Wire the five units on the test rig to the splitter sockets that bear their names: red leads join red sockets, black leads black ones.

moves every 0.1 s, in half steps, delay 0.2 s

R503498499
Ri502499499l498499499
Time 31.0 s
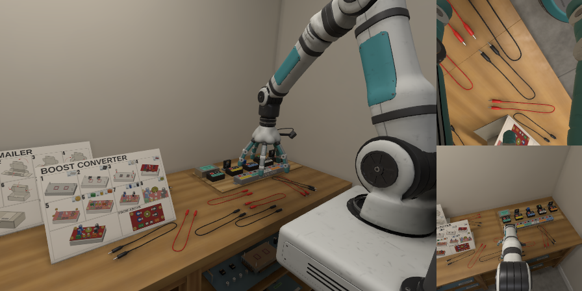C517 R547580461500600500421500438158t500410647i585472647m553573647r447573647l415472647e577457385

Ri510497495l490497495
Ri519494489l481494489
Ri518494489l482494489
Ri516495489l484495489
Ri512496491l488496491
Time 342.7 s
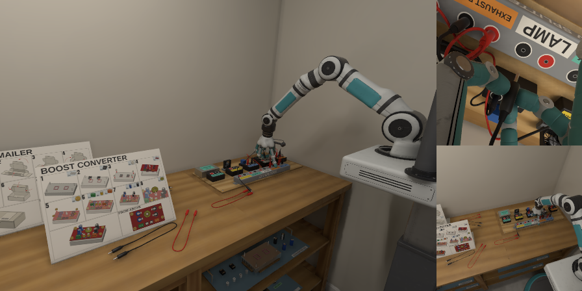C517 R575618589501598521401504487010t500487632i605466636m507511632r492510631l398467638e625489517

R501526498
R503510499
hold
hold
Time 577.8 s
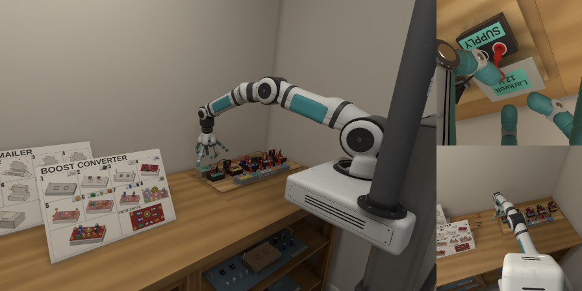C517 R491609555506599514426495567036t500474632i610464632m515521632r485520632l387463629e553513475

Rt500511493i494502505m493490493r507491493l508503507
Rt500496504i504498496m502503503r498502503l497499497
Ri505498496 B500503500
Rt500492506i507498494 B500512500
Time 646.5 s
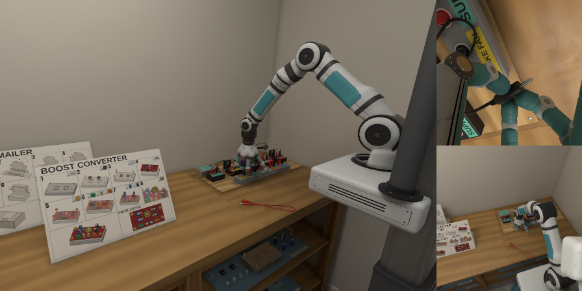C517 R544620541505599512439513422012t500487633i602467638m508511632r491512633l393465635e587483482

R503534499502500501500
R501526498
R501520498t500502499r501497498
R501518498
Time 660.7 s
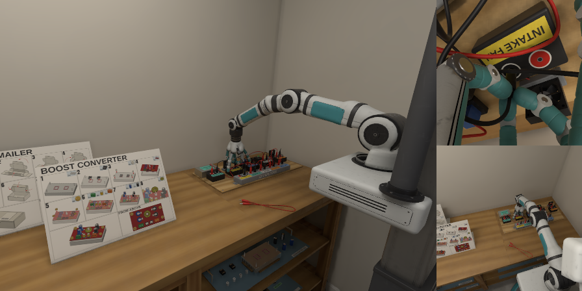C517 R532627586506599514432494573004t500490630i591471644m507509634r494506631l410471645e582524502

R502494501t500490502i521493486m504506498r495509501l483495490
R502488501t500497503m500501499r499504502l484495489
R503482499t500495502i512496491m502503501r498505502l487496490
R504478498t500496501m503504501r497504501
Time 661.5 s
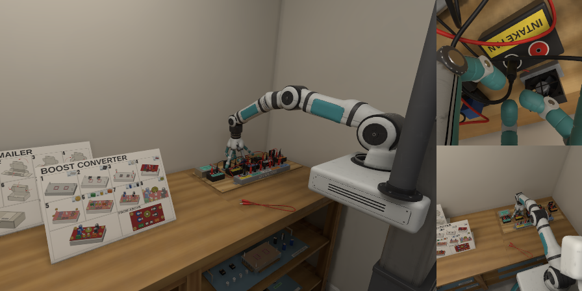C517 R532621587507599513432495573025t500479633i612464630m512516632r488516632l387463629e583520502

R503460499
R504474498m503504501
R504488498m501502501
R503496499
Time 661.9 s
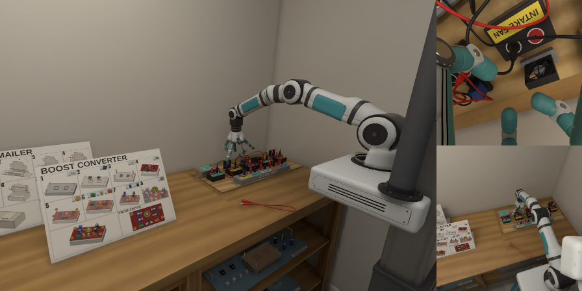C517 R532612586507599513432495573048t500468633i611464631m519526633r481526633l387463629e583514500

hold
hold
R495496487499502504500t500502499m499498499r501498499
R481492470496506509500t500505499m497495499r503496499
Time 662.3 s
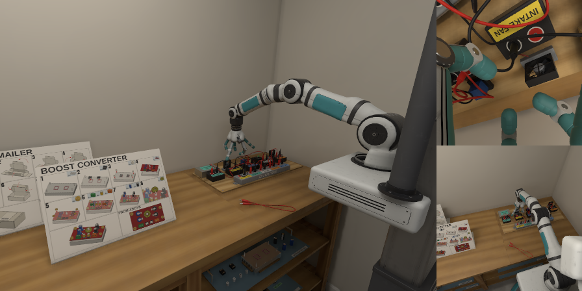C517 R532611587507599513432495573050t500467634i611464631m519527634r481526633l387463629e584513500

R464484446493510517500t500509499m495493499r505493499
R450480427490514525500t500510500m493491500r507491500
R442476415488518528500t500507500m497496500r503496500
R438478410484520530500t500505500m497496500r503496500
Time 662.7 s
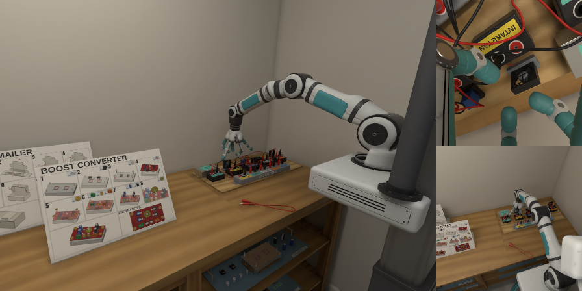C517 R526609578498600510437491577038t500474633i611464631m516522633r484522632l387463629e583508498

R438482410484520530500t500502499m499498499r501499499
R439492412483518529500t500506496i499500501m496495496r503496497l502501502
R448518426485514526500t500500499i501499499m499499500r501500500l501500500
R462546445488510518500t500503498i500500499m498497498r502497498l501500501
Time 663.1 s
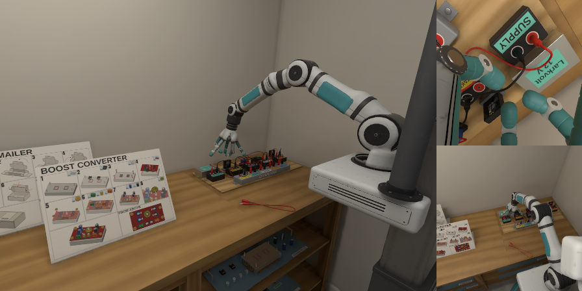C517 R511606559478598501451488586026t500480632i611464631m513517633r487517632l387463629e583496491

R479566467492506512500t500498502i502500498m501501501r500501501l499499499
R493572486t500500501i501500499m499499500r500499500l499500499
R501560496t500498502m501501501r499500501
R503540499i501500499r500500501
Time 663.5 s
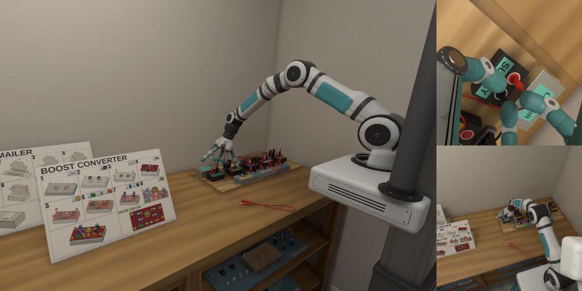C517 R504616549467594496459489590022t500482631i612464630m511515631r489516631l387463629e581497489

R503522499
R503510499
R503502499
hold
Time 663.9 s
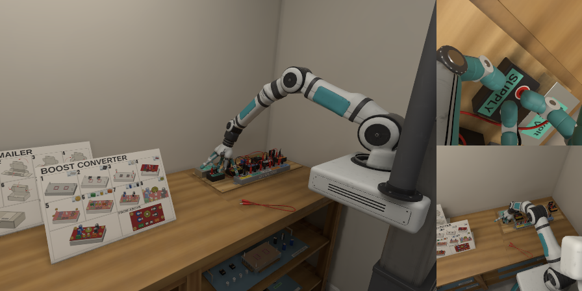C517 R503625548467594496458489590023t500480632i613464629m512516632r488516632l388464630e579502491

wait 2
R508496503
R513496506
R519498511
R524498514
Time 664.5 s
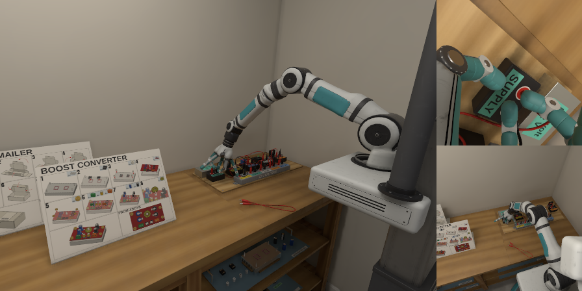C517 R504625549467594496458489590024t500480632i613464629m512516632r488516632l388464629e579503491

R526498515
R526498515
R521498512
R515494510
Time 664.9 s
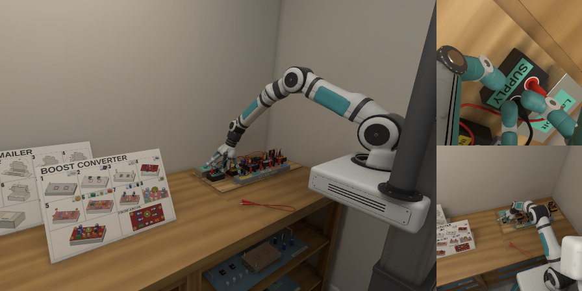C517 R508625551466594496458489590024t500480632i613464629m512516632r488516632l388464630e581502493

R509482504
R504470501
R501464498
R501466498
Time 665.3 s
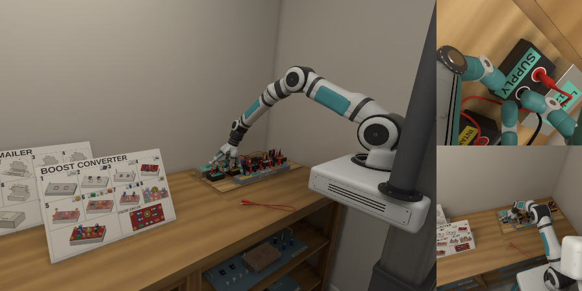C517 R511623554466594496459489590024t500480632i613464629m512516632r488516632l388464630e583501494

R503476499
hold
R503498499
hold
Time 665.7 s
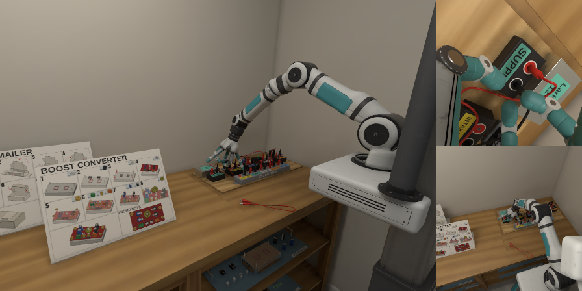C517 R511617554466594496458489590024t500480632i613464629m512516632r488516632l388464630e584497492

R503496499
R503480499
R504462498499502502500
R508444488498506499500
R515440474496512495500
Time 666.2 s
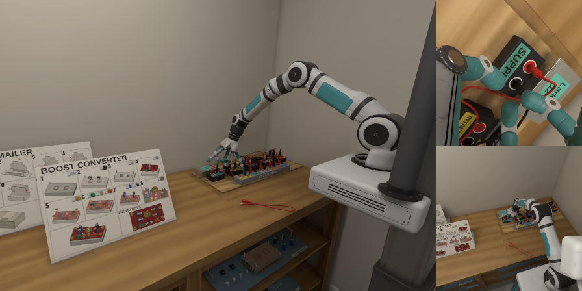C517 R511616554466594496458489590024t500480632i613464629m512516632r488516632l388464630e584497492

R526466450492522490500
R537504428487534487500
R543534415487542484500
R547550409488546482500
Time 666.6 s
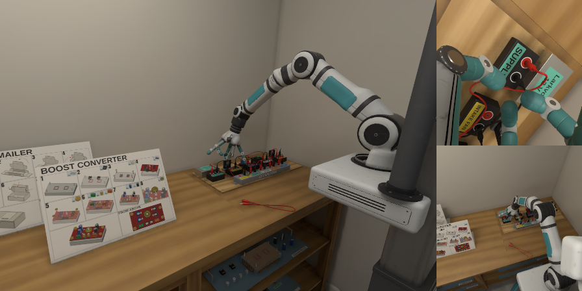C517 R514606548469595496467493594024t500480632i613464629m512516632r489516632l388464630e587487486

R550558406488546482500
R548558404488546482500
R550558406491548482500
R548556407493548481500
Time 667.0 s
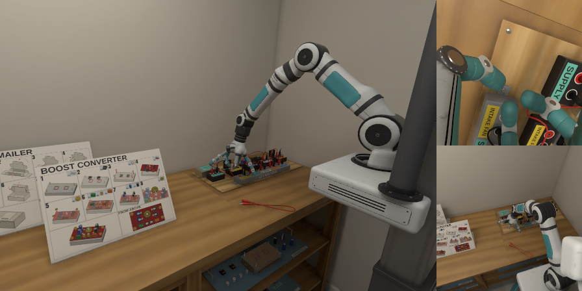C517 R523616529480598496499504600024t500480632i613464629m512516632r489516632l388464630e586482480

R545554412495546482500
R541552419496542485500
R530542441496530488500
R521528466497518493500
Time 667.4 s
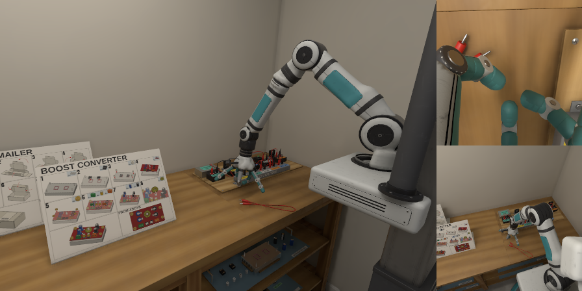C517 R533629509492600496534507594024t500480632i613464629m512516632r489516632l388464630e582481475

R510512485499508497500
R506502495
hold
hold
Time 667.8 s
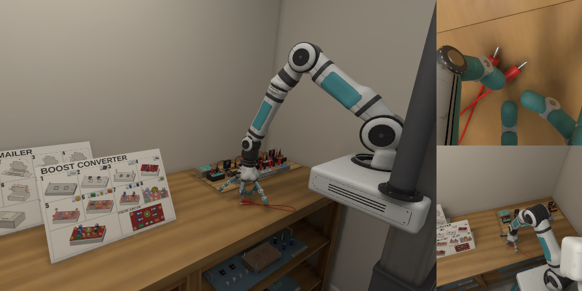C517 R538636501497600495549506587024t500480632i613464629m512516632r489516632l388464630e579483474

hold
hold
R502498501
hold
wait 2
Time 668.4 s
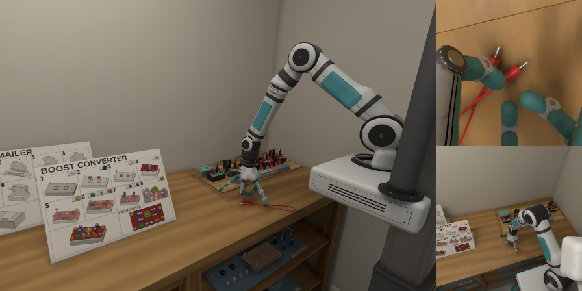C517 R538635501497600495549506587024t500480632i613464629m512516632r489516632l388464630e579483474

R491516506t500497500m502502500r498502500
R480534511
R483536508
R492526504
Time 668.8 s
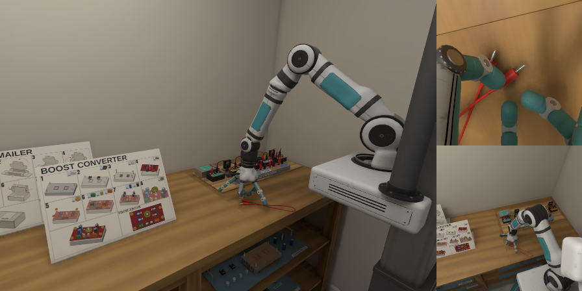C517 R537638501497600495549506587026t500479632i613464629m513517632r488517632l388464630e578485474

R500518500
R503512499
R508504498
R516500494
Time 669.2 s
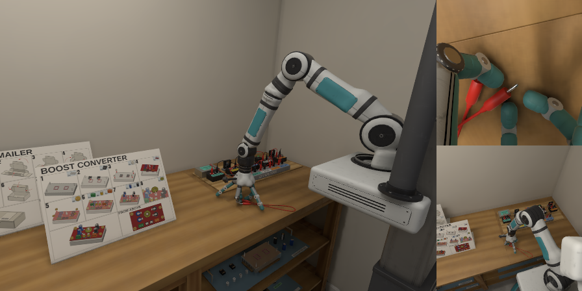C517 R535644502497600495549506587029t500478632i613464629m514518632r487518632l388464630e574490477

R520500492m500501501r500501501
R520498492
R513498495
Rm499501501r499501501
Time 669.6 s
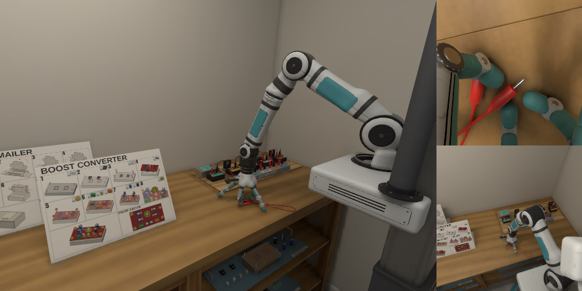C517 R537644501497600495549506587029t500478632i613464629m514518632r487518632l388464630e575490477

R503500499
hold
Rt500502500m499499500r500499500
R506500499t500501500i499500501
R507502500t500502499i497501503m499499499r501498499l503501503
Ri495501504m499499499l505501504
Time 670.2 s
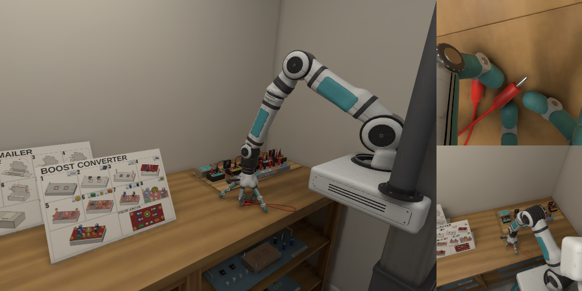C517 R538644501497600495549506587028t500478632i613464629m513518632r487518632l388464630e575490477

Ri494502505l506502505
Ri494502505l506502505
Rt500501500l505501504
Ri496501503l505501504
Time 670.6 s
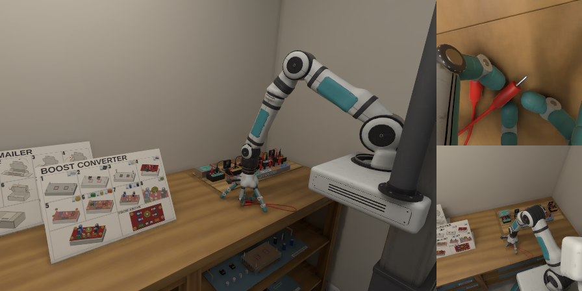C517 R539644501497600495549506587025t500480631i608465633m512516631r488516631l393465634e575490477

Ri496501503l504501503
Ri496501503
Ri496501503m499499500
hold
Rr501500500
Rr501499500
hold
Rt500501500
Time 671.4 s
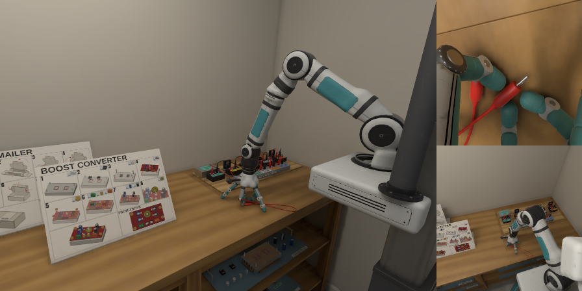C517 R539644501497600495549506587023t500480631i605466636m511515631r489516631l395466636e575490477

Rl504501503
hold
hold
Rl503501502
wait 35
R503498499i499500501l501500501
Rt500498501i504499497m501501501r499501501l497499497
R503500499t500497501m502502501r498502501l494498495
Ri504498496
Ri506498495m501502501r498502501l494498495
hold
Rt500502500m500500501r500500501
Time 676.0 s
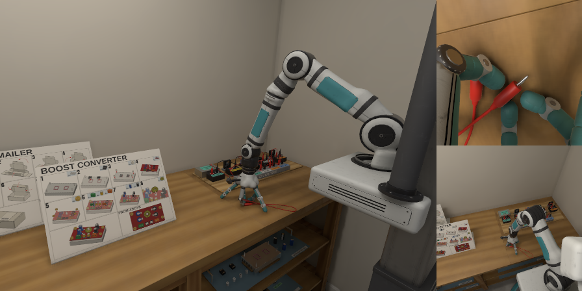C517 R539644501497600495549506587025t500479632i608465633m512516631r488516631l391464632e575490477

Rt500505500m498497501r502497501
hold
Rt500505500m498497501r503497501
Rt500505500m497497500r503497500
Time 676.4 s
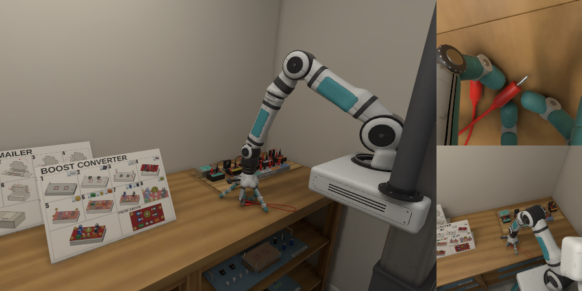C517 R539644501497600495549506587024t500480632i613463629m512516632r488516632l387463629e575489477

Rt500505500m497497500r503497500
Rt500503500m497496500r501498500
Rt500499500r499501501
Rt500501499m501500500r500499500
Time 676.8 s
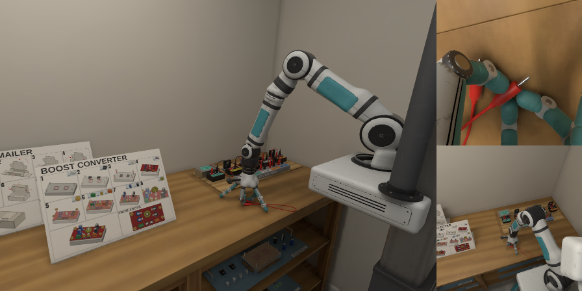C517 R539644501497600495549506587013t500486633i613463629m509512632r491513632l387463629e575489477

Rt500504498i498501502m500499499r501498499l503501503
Rt500505497i495502505r502497498l506502505
Ri493502506m499498498
Ri493502506l506502505
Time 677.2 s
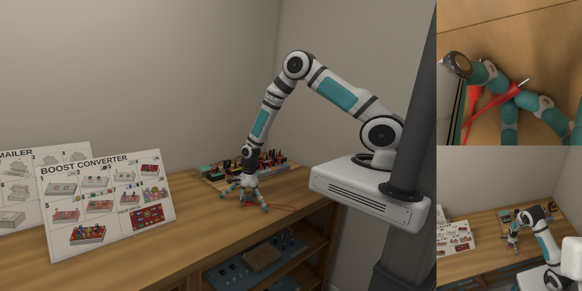C517 R539644501497600495549506587012t500487633i613463629m508511632r491512632l387463629e575489477

Ri494502505l506502505
Ri494502504m499498499l506502505
Rt500503498i496501503l506502505
R503496499m499499499r501498499l505502503
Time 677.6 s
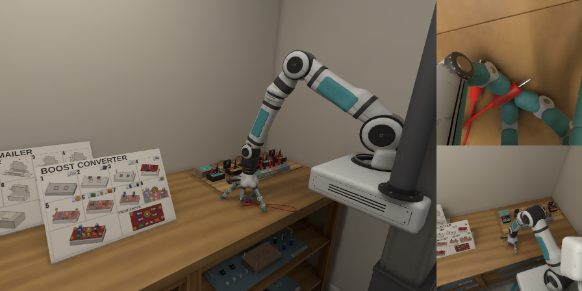C517 R539644501497600495549506587011t500488632i606466635m508511632r492512632l394465635e575490477

R503490499i495501503l502501502
R503472502t500502499i497501502l501500500
R502450504500494500500l497499498
R504428512502474501500i498501501r500498499
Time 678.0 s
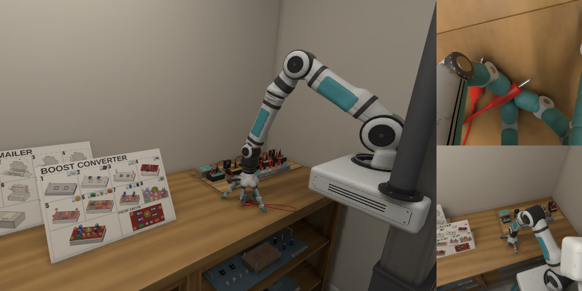C517 R539643501497600495549506587011t500488632i603466638m508511632r492512632l398467639e576489477

R505420521504452501500i499501501l495498496
R508428532507432500500i499500500
R509442540507416500500
R509456544506410499500i501500499m500499500
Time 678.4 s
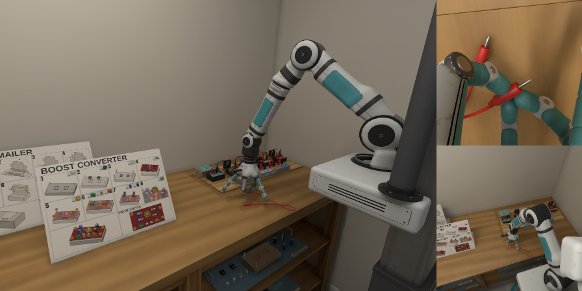C517 R539630503497600496532505595011t500487633i600468640m507511632r491512632l397466638e582480473

R507464543506408499500
R508470542507408497500l497499498
R510472543507408497500m500498499
R508474542506408495500
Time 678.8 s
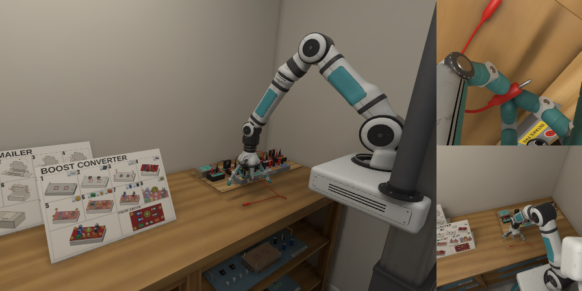C517 R540620512499600500468500595012t500487633i600468639m507512632r491512632l397466637e587475472

R510474543506408495500
R507474543504408493500
R508476542504408493500
R510482543504408491500
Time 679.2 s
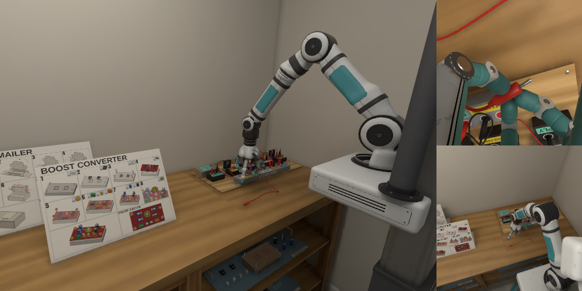C517 R542615522501600504415498553012t500487633i600468639m508512632r491512632l394465635e589474473

R510490543504408491500
R508502542504408491500
R508512542502408489500
R508524542503410488500
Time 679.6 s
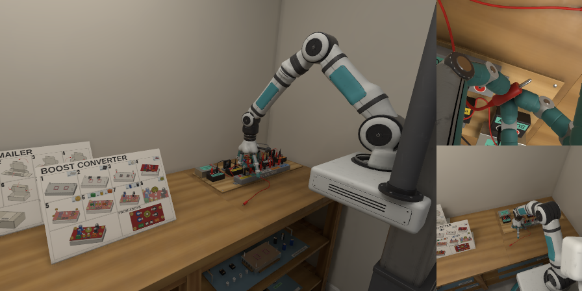C517 R543611531503600508401504488012t500487633i600468639m508512632r491512632l394465635e590475475

R507538539503416488500
R507558529501436491500
R507570519502458494500
R506564509502480497500
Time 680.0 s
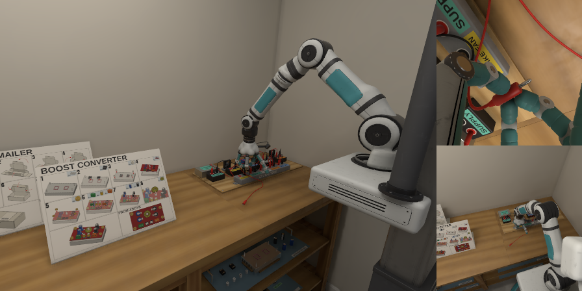C517 R544616540505599512430512430012t500487633i600468639m508512632r491512632l394465635e588480481

R503550502
R503536499
R503528499499500502500
R503520499
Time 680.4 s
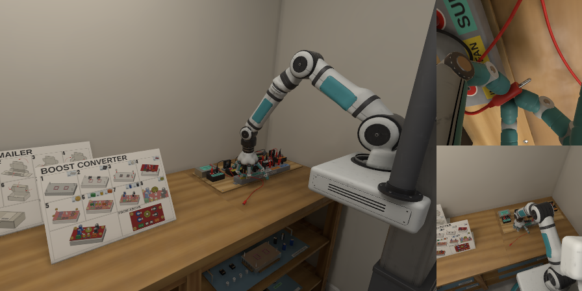C517 R544630543505599514445514418012t500487633i600468639m508511632r491512632l394465635e584489486

R504518498
R502514497
R503514495i501499499m500498499r500500501
R503516495
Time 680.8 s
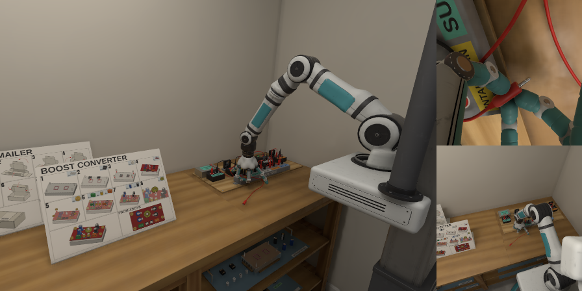C517 R545635543505599513445514418011t500487633i600468639m508511632r492511631l394465635e583492488

R505514496
R506508495
R506492495t500501500r500498499
R507460493
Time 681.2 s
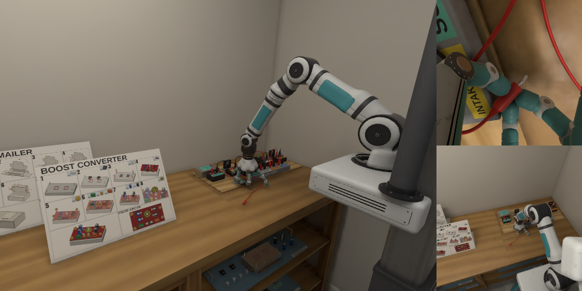C517 R545638542505599513445514418011t500488632i601467638m508512632r492513633l394465635e582494488

R506432495
R494412505502510501500
R480406523502522501500
R455420549503542502500
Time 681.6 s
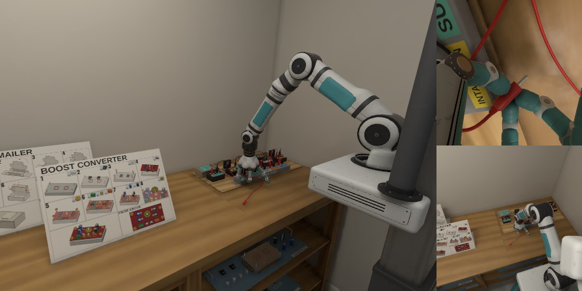C517 R546631541505599513445514418012t500487633i601467638m508512632r492512633l394465635e585488486

R435444572505558503500
R427478579505564503500
R432510575505560503500
R452550552505544503500
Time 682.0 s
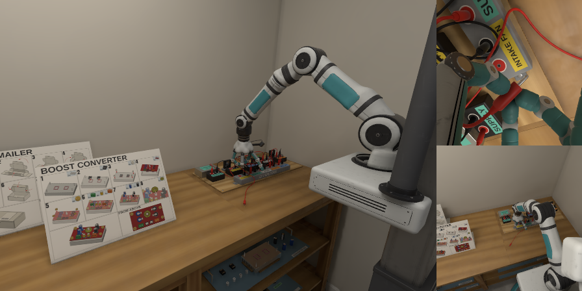C517 R537615550507599514424515437012t500487633i601467638m508512632r492512633l394465635e585487484

R473578530505526503500
R489574512
R499554504
R504536498501500503500
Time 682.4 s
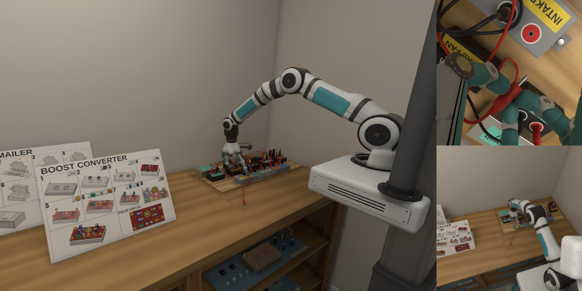C517 R525624562510598514407515467012t500487633i601467638m508512632r492512633l394465635e577505491

R506526495
R506512492
R507502486
R510492482
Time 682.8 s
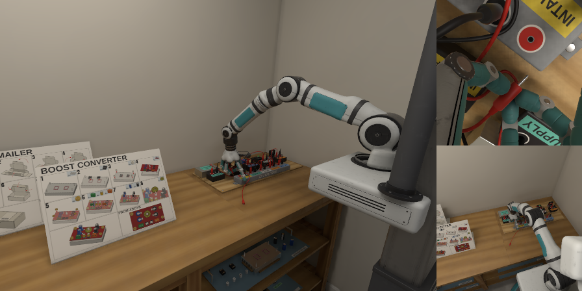C517 R525633562510599514406514468012t500487633i601467638m508512632r492512633l394465635e576511493

R510488482
R508488484
R508490484
R506482492
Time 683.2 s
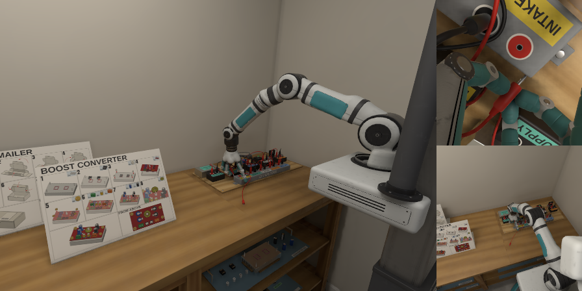C517 R526633559509598515406514468011t500488633i601467638m508512633r492512632l394465635e576508492

R504476498
R503468499m499497498
R503458499500502500500
R507442500502510501500
